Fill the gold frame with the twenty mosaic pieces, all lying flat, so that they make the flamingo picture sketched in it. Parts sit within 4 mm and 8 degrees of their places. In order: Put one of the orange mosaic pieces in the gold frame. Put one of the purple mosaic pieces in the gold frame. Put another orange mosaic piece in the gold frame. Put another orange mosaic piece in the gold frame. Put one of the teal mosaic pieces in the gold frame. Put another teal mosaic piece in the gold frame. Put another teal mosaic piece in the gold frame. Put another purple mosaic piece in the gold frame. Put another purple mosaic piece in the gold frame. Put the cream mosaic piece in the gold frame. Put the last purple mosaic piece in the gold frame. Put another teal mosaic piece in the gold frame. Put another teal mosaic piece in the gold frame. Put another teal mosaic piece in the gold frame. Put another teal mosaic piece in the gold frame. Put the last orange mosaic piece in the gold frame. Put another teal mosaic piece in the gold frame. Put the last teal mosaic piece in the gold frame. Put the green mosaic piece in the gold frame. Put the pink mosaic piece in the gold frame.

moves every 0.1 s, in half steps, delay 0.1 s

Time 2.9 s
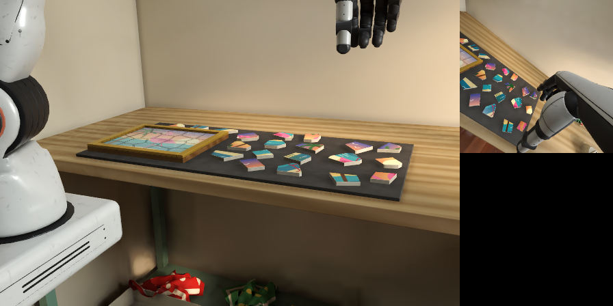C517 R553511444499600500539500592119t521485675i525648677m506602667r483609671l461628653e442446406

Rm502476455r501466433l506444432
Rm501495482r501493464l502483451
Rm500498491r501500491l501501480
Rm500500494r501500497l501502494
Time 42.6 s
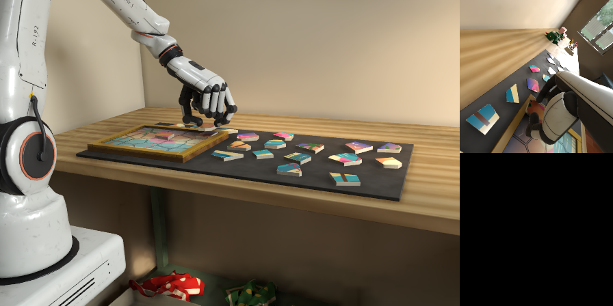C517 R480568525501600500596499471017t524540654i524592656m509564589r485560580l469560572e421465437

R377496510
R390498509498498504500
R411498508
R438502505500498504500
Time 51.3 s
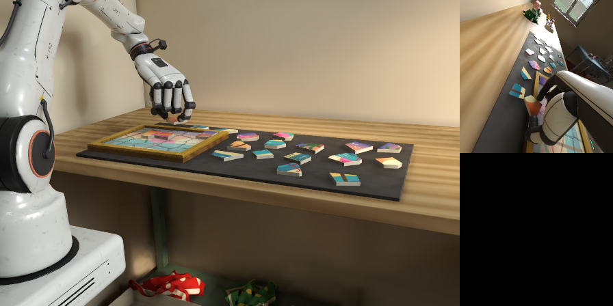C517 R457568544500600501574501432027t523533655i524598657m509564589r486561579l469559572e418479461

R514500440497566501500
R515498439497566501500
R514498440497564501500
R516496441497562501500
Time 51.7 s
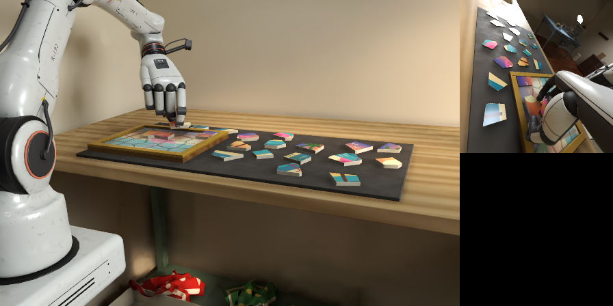C517 R460568531501600501533500406027t523533655i524598657m509564589r486561579l469559572e423480462

R513496447499556502500
R512498455499546502500
R508502468497532501500
R505506480497520501500
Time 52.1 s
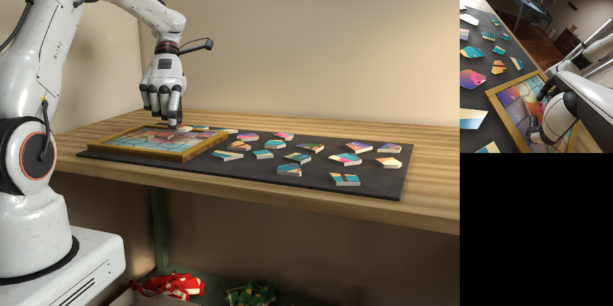C517 R462567521501600501495501400027t523533655i524598657m509564589r486561579l469559572e428478458

hold
R500500496500502500500
hold
hold
R501504498
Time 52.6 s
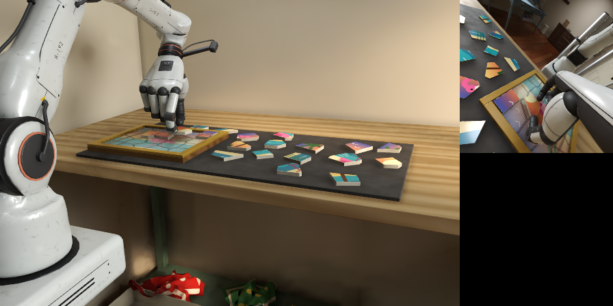C517 R462568520501600500489500401027t523533655i524598657m509564589r486561579l469559572e430478458

R501508498
R501512498
R501512498
R502512496
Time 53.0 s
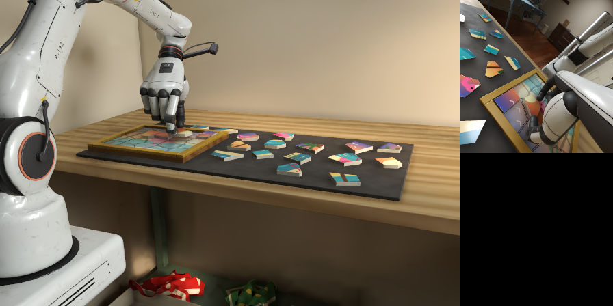C517 R463570520501600500489500401027t523533655i524598657m509564589r486561579l469559572e430478459

R500508496
R499504497
Rt501507498i501493497
R501500498t500503499i500497499
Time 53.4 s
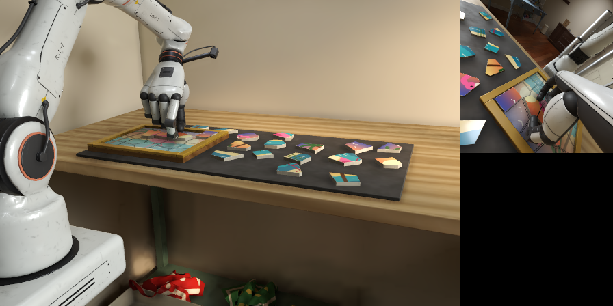C517 R463572519501600500489500401027t523533655i524598657m509564589r486561579l469559572e430479459

Rt500499500i500501500
Rt500498500i500502500
Rt500498500i500503500
Rm500500501r500500501l500500501
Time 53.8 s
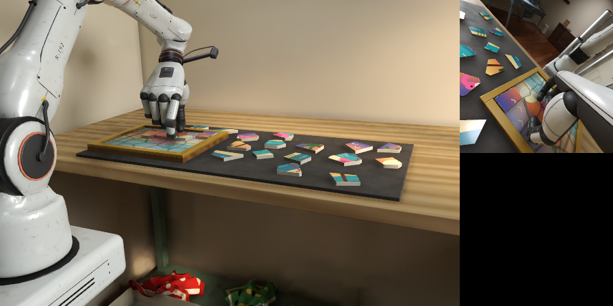C517 R463572519501600500489500401028t523532655i524599657m509564589r486561579l469559572e430479459

Rt500501500m500499507r500499502l500499502
Rm500499508r500497509l501497507
Ri500499499m500500508r500498506l501498505
Rm500500508r500496506l501498508
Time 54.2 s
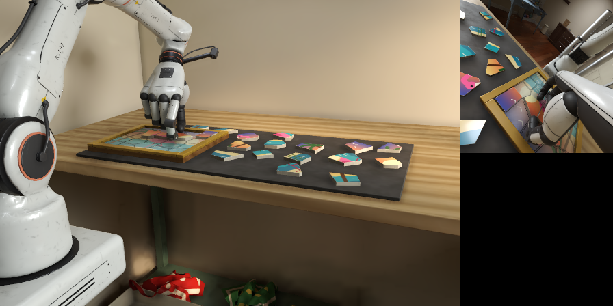C517 R463572519501600500489500401029t523532655i524601657m509562595r486559583l469558575e430479459

Rm500499507r500498505l501499506
R501496498m500499506
R501488498r500500503
R501480498r500501502l500500501
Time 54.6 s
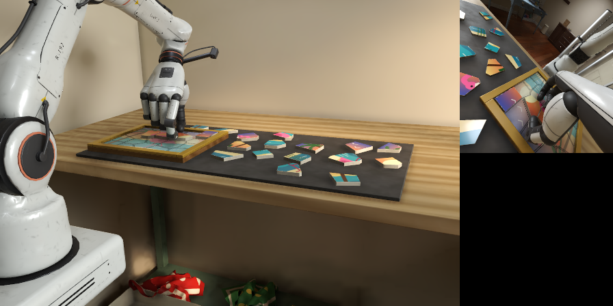C517 R463572519501600500489500401028t523532655i524600656m509562604r486556591l470556583e430479459

R508478493r500501502
R519482487500498500500t500502499i500497500r500501502
R538490475500492500500t500500501i500499500
R553496465500488500500t500505499i500495499m500500498r500500499l501500499
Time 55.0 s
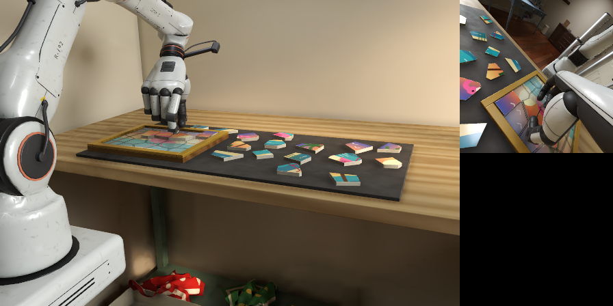C517 R465568518501600500490500400027t523532655i524600656m509562605r486557593l469556584e430478457

R570498453500486500500t500503500i500499500m499500500r499500500l501500500
R581498447500484500500t501506498i501497499m500500499r500500499l501500499
R587498445500482500500t501501500i500501501m500500501r500500501l500500501
R587498445498482499500m500500501r500500501
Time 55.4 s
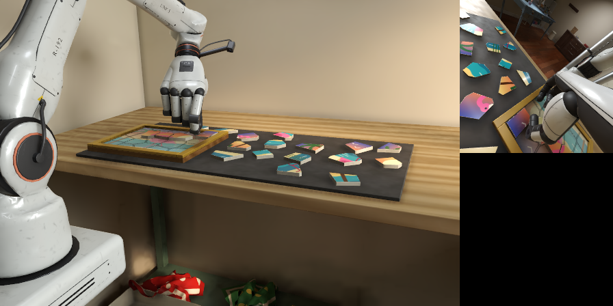C517 R479568509500600501501501400021t523536655i524597656m509562604r486557593l470556584e433474451

R585498444499482497500t500498501
R585498444499482497500
R588496443499482497500
R587498445499484497500
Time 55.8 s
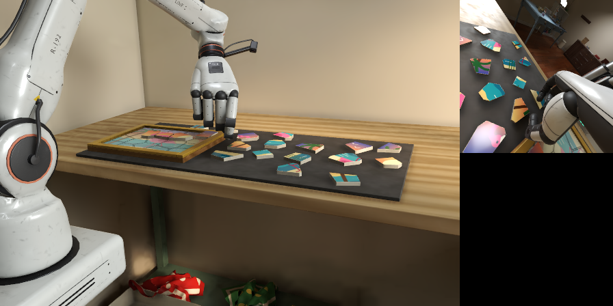C517 R497568497499600501514501401022t524536655i524597657m509562605r486557594l470556585e437472445

R575498451499486497500
R560500459499488497500
R541508473499490497500
R525516485499494497500
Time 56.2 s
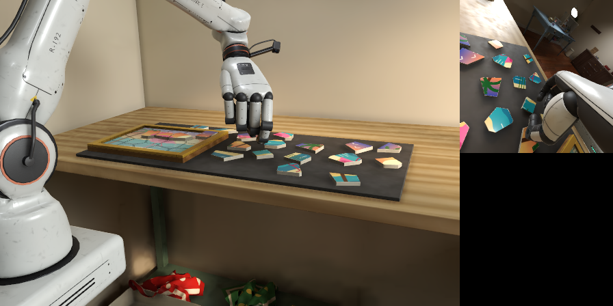C517 R514568487499600500525500403022t524536655i524597657m509562605r486557594l470556585e440471440

R510512492
R502504496
hold
hold
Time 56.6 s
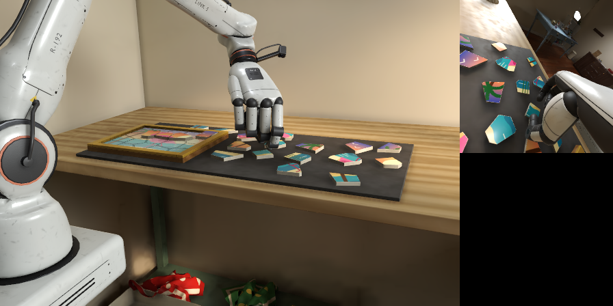C517 R517571485500600500528500404022t524536655i524597657m509562605r486557594l470556585e442471440

hold
hold
R498498499
hold
R498498499
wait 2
R498506499
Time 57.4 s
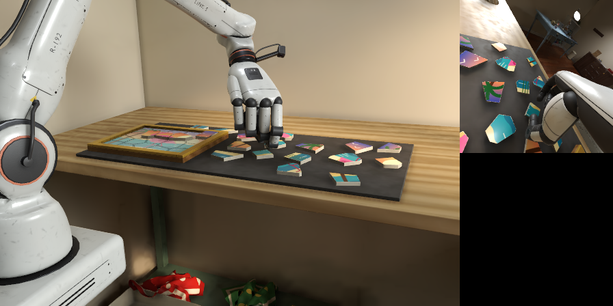C517 R517571485500600500528500404022t524536655i524597657m509562605r486557594l470556585e441471440

R498512499
R498518499
R499518497
R499514497
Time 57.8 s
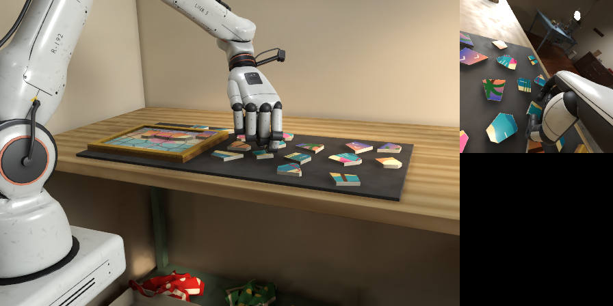C517 R517574485500600500528500404022t524536655i524597657m509562605r486557594l470556585e442471441

R499508497
R498504499
hold
hold
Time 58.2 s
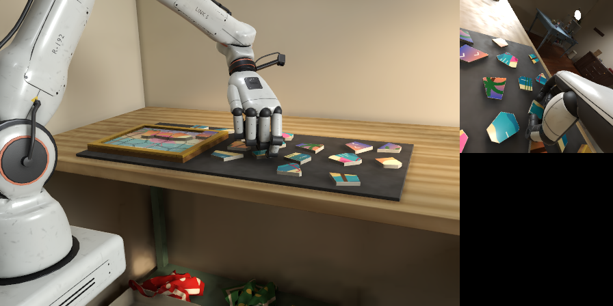C517 R517576485500600500528500404022t524536655i524597657m509562605r486557594l470556585e442472442

Rt500504500i500497500
Rt500506500i500495500
Ri500495500
Ri500495500
Rt500499499i500498499
Rt500502498i501495498m500500497r500501497l501500497
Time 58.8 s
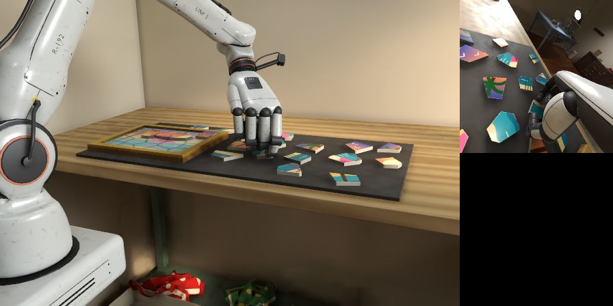C517 R517576485500600500528500404016t524540655i524594657m509562605r486557594l470556585e442472442

Rt501506497i502493497m500500495r500500496
Rt501507497i501493497r500500496l501501496
Rt501509497i501492497m500500495r500500496l501501496
Rm500500496r500500496
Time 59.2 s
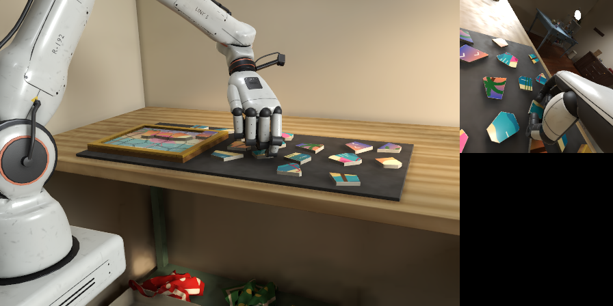C517 R517576485500600500528500404017t524539655i525593656m509562601r486557590l470556582e442472442

Rm500500496r500501496l501501497
Rm500500496r500501496l500501497
Rm500500496r500501496l500501497
R499496497m501500496r499501496l500501497
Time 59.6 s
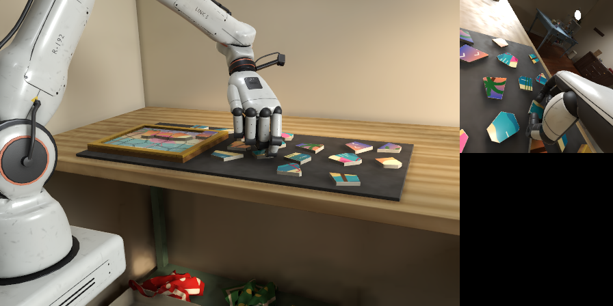C517 R517576485500600500528500404017t524539655i524593656m509562596r486558586l470557577e442472442

R499482497m501500496r499501496l500501497
R498468499500498500500
R496464500500492500500m500502498r500502498l500501498
R488468501500484500500
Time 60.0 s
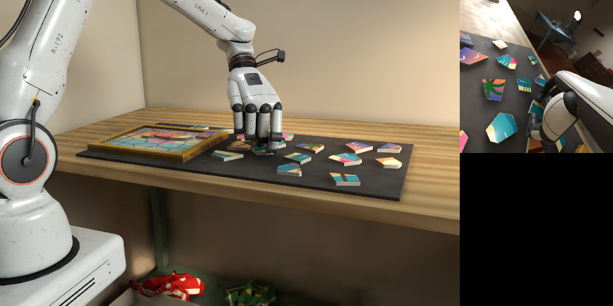C517 R517572485500600500528500404017t524539655i524593656m510562591r486559581l469559574e442471441

R478480505500470500500
R470492508501456498500m500501499r499502499
R460498510501442498500
R455496512500434500500
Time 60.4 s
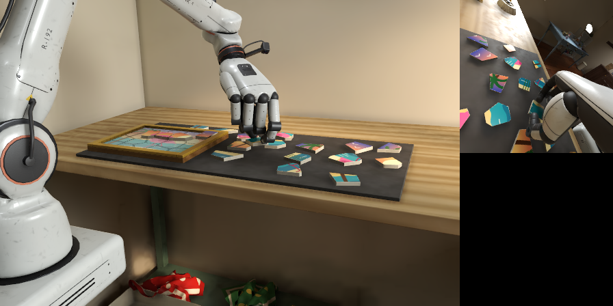C517 R513568486500600500549500413018t524539655i524593656m509564590r486560580l469560573e435467435

R449496514500428500500
R451498515502428501500
R452498513502428501500
R452496513503428499500
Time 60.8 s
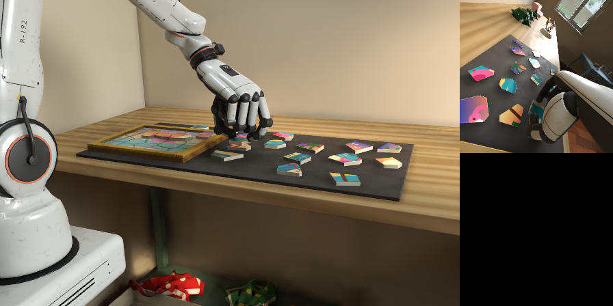C517 R503568490500600499586500449018t524539655i524593656m509564589r485561579l469560572e423461422

R449496514503428499500
R451498515502428501500
R454498514502428501500
R454496514502430501500
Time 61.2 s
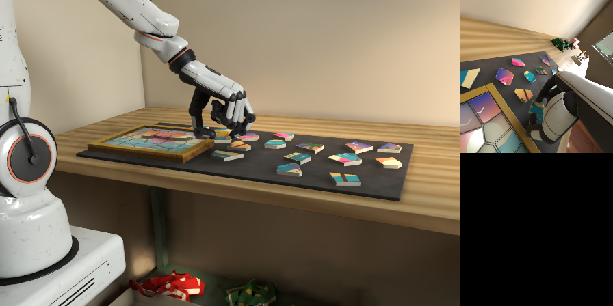C517 R492568493500600499600500502018t524539655i524593656m509564589r485561579l469560572e414458407

R456496510502434501500
R459496512504438502500
R466496511504446502500
R474496508502456501500
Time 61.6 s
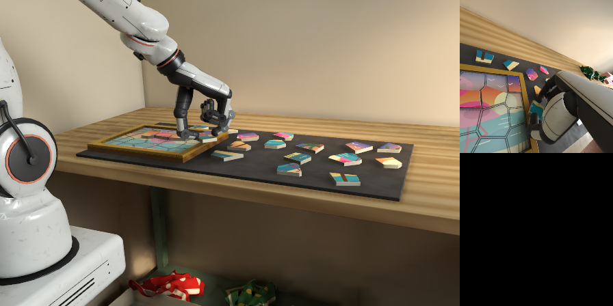C517 R483568496501600499589500546018t524539655i524593656m509564589r485561579l469560572e408459396

R477496507501464503500
R477498507501466503500
R479498508501464503500
R479498508501464503500
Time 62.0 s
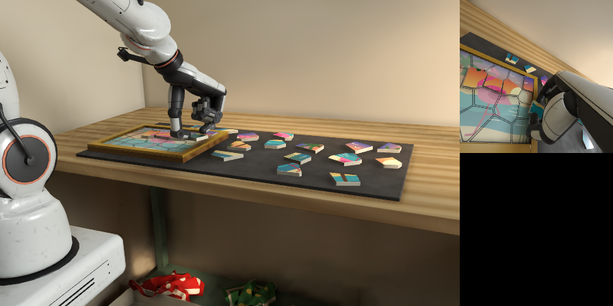C517 R477568498501600499567500574018t524539655i524593656m509564589r485561579l469560572e405459394

R479498508504466502500
R481502507504472502500
R489504506501480503500
R494504504501490503500
